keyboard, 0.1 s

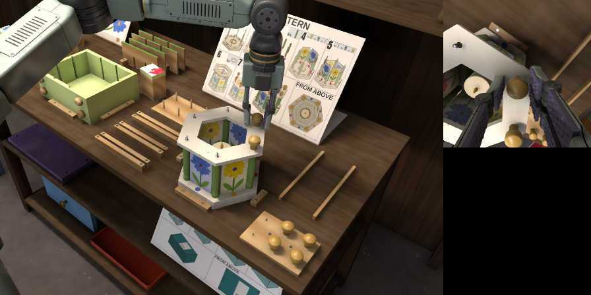R 105 538 755, 0 100 0, 100 0 -8, 32. Camera 701, 3 64 77, 100 -4 0

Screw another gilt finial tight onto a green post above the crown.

> r1 q2 x32
